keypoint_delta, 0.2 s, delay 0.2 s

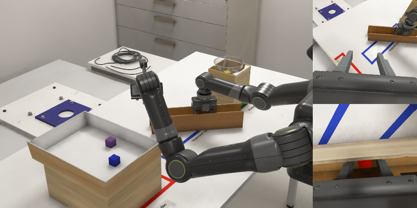R 197 1081 1813, 0 100 0, 99 0 10, 50. L -55 769 1471, -6 64 76, 100 0 8, 55. Camera 1111, -1 48 88, 100 2 0

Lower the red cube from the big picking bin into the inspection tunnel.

R511440490482494515482503516 L500500500
